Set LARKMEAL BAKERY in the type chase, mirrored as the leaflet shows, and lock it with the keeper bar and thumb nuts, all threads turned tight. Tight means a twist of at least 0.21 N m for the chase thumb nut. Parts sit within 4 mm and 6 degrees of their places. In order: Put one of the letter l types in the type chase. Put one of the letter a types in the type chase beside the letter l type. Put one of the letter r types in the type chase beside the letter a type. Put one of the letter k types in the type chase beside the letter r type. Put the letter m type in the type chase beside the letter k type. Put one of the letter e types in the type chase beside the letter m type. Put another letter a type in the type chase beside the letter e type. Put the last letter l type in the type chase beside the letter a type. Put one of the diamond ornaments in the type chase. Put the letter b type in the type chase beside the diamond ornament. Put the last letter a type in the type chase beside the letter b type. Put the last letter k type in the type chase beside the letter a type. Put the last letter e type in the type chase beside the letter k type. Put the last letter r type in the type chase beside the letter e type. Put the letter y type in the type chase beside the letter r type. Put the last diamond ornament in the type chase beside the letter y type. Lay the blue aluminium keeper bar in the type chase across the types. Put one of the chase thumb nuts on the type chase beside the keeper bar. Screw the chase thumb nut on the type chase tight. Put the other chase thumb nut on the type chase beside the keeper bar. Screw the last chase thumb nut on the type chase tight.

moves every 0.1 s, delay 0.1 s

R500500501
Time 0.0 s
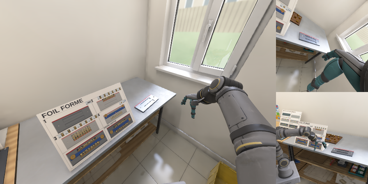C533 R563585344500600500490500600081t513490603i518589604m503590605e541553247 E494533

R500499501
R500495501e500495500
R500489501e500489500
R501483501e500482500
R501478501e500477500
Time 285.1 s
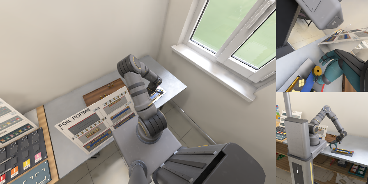C557 R514681341500600500425500434042t509510604i520564605m505564606e489576332 E466558

R497500484t504505500
R490500487t503506500
R485500491t503508500
R482500497t501509500
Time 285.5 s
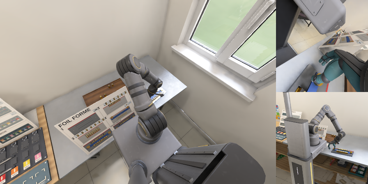C557 R513681336500600500425500434043t515509605i520564605m505564606e489574331 E466558

R482500503t498510499
R485500510t495508499
R489500516t493504499e494504499
R497500519t493500500
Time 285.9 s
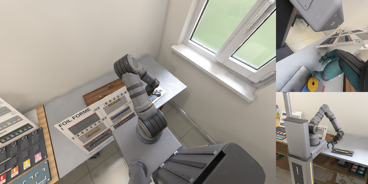C557 R508681337500600500425500434032t517520604i520564605m505564606e487573329 E466558

R504500518t495498500
R511500514t496495501
R515500509t498494501
R517500503t500492501
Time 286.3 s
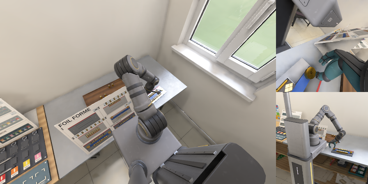C557 R509681342500600500425500434030t509522604i520564605m505564606e487575330 E466558

R517500498t502491501
R512500496t505492501
Rt507494501
Rt506498500
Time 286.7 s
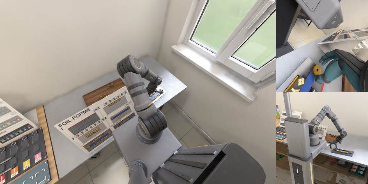C557 R514681342500600500425500434040t509512605i520564605m505564606e489576332 E466558

Rt503501500
Rt500503500
R501499499
R502499495t499503500
R504499489500499500500
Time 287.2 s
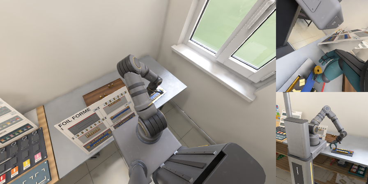C557 R514681342500600500425500434040t513512605i520564605m505564606e489576332 E466558

R501500485t500504500
R497500483
R490500486t502506499
R485500490t502508499
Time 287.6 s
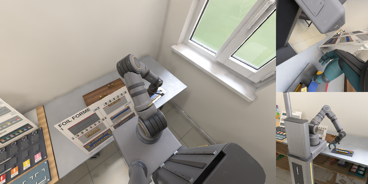C557 R514681337500600500426500433042t512510605i520564605m505564606e489575331 E466558

R482500497500500500500
R482500503t498508499
R485500510t495506499
R489500516t493503499
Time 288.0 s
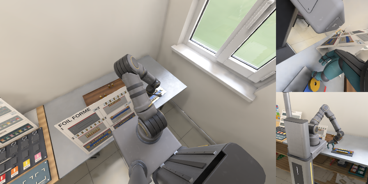C557 R509681336500600500425500434034t518518604i520564605m505564606e487573329 E466558

R497500518t493499500
R504500518t495497500
R511500514t496494501
R515500509t499493501
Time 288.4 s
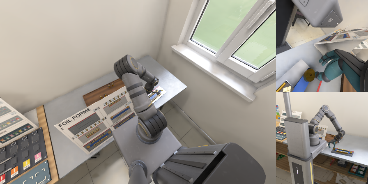C557 R508681341500600500426500433030t510522603i520564605m505564606e486574330 E466558

R517500503t501492501
R516500497t503494501
R513500490t504495501
R509500486t504498501
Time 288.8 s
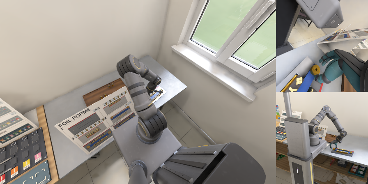C557 R513681342500600500426500433039t509513604i520564605m505564606e489576332 E466558

R503500484t504500500
R497500484t504502500
R490500487t503503500e491496493
R485499491t502504500
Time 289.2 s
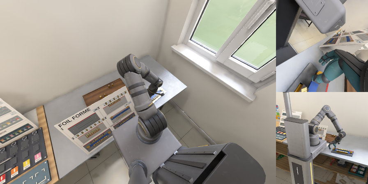C557 R514681337500600500425500433042t514510605i520564605m505564606e489574332 E466558

R483500497t500505500
R482500503t498507500
R485500510t495507499
R489500516t492506499
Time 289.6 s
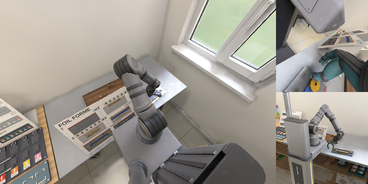C557 R509681336500600500425500434038t521514605i520564605m505564606e486573329 E466558

R497500519t490501499
R504500519t491497500
R511500516t492494501
R515500511t495491501
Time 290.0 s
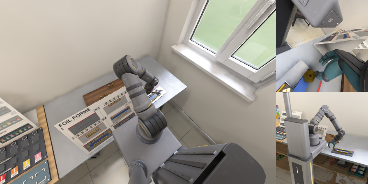C557 R508681341500600500425500433029t511523603i520564605m505564606e486574330 E466558

R518500504t498490501
R517500497t501492501
R514500491t503494501
R509500487t504497501
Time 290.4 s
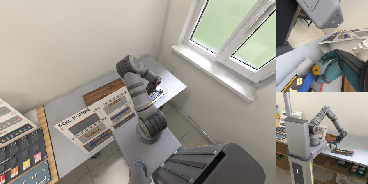C557 R513681342500600500426500433039t507513604i520564605m505564606e488576332 E466558

R502500485t505499500
R496500484t504502500
R490500487t503504500
R485500490t502507500
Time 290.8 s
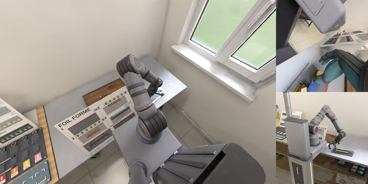C557 R514682337500600500425500433044t513508605i520564605m505564606e489575331 E466558

R483499497t501508500
R482500503t498509499
R485500511t495509499
R489500517t492506499
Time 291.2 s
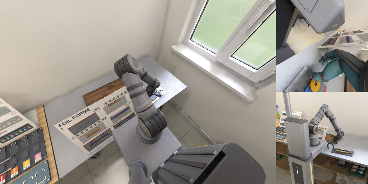C557 R509681336500600500425500434037t520515604i520564605m505564606e487573329 E466558

R497500519t491502500
R504500519t492498500
R511500515t494494501
R515500511t496491501
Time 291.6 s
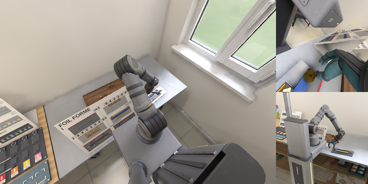C557 R508681341500600500425500433028t511524603i520564605m505564606e487574330 E466558

R517500504t499490501
R517500499t502490501
R513500497t504491501
Rt506494501
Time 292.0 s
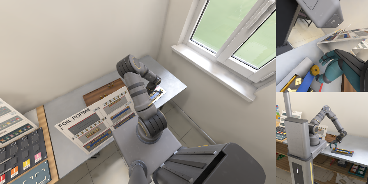C557 R513681342500600500426500433038t506514604i520564605m505564606e489576332 E466558

Rt506498501
Rt503502500
Rt501504500
R500500499
R502500495
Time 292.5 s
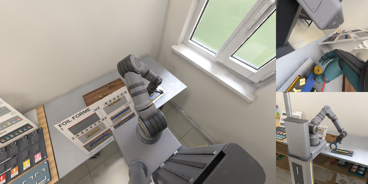C557 R514681342500600500425500433040t513512605i520564605m505564606e489576332 E466558

R503500489t500502500
R501500485t501503500
R496500483
R490500486t503506500e491496493
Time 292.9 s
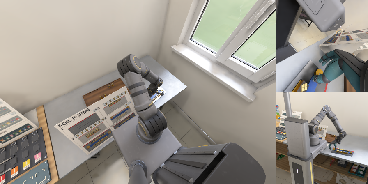C557 R515682339500600501425500433041t511511605i520564605m505564606e489575332 E466558

R485500490t502507499
R482500497t500508499
R482500503t498508499
R485500510t495506499
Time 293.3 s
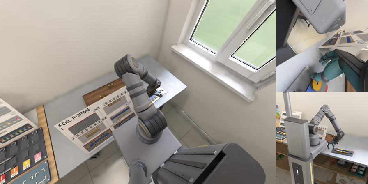C557 R510682336500600500425500434037t519515604i520564605m505564606e487574330 E466558

R489500516500500500500t493503500
R497500518t492499500
R504500518t495497500
R511500514t496494501
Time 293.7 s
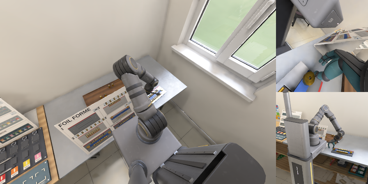C557 R507682340500600500425500434030t512522603i520564605m505564606e486574329 E466558

R515499510t498493501
R517500503t500492501
R517500498t502493501
R511500495t504496500
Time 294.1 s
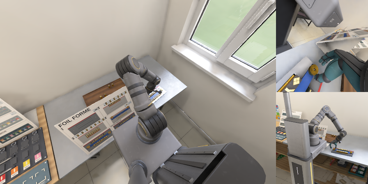C557 R512682343500600500425500434037t508515604i520564605m505564606e488576332 E466558

Rt504498500
R501499499t503501500
Rt503502500
hold
R500500500t502503500
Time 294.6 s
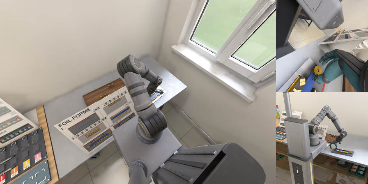C557 R514681342500600500425500434040t513512605i520564605m505564606e489576332 E466558

R501500495
R503500489t501503500
R500499485t501503500
R496499484t501504500
R490499487
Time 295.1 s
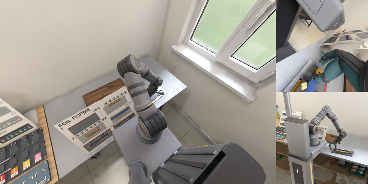C557 R515681339500600500425500434040t513512605i520564605m505564606e489575332 E466558

R485500490t500507500
R483500497t498507499
R482500503t496507499
R484500511t494506499
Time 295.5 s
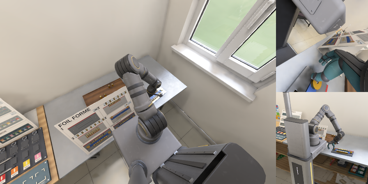C557 R511681336500600500425500434038t518514605i520564605m505564606e487573330 E466558

R487500516t492503499
R495500520t493499500e494509503
R502500520t498496501e493514506
R511500518t501495501e497515508
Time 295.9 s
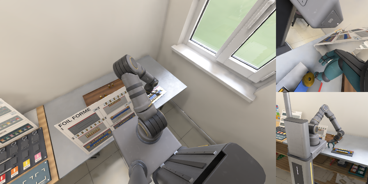C557 R507681340500600500425500434032t511520604i520564605m505564606e486574329 E466558

R517500512
R521500504500500500500
R521499497
R514499495
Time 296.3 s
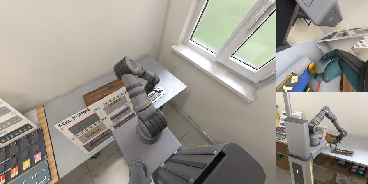C557 R511681344500600500425500434037t512515605i520564605m505564606e486578332 E466558

hold
R502500499
hold
hold
hold
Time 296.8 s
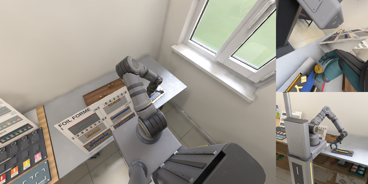C557 R515681343500600500425500433037t512515605i520564605m505564606e487578333 E466558

R500500500500490500500
R500500501500479500500
R501500501500464500500
R501500501500453500500
R501500501500446500500
